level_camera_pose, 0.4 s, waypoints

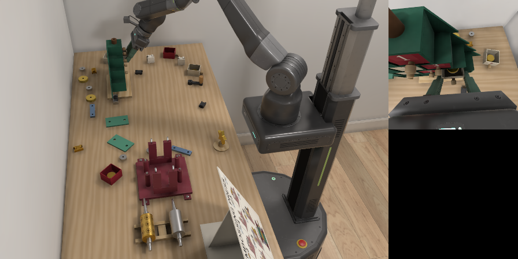R -276 973 1558, -56 82 -10, -18 0 98, 49. Base. Camera 1097, 1 67 74, 100 -2 0
R431743640444582490482500598049 B500500500

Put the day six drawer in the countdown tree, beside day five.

R431743639444582490482500598060
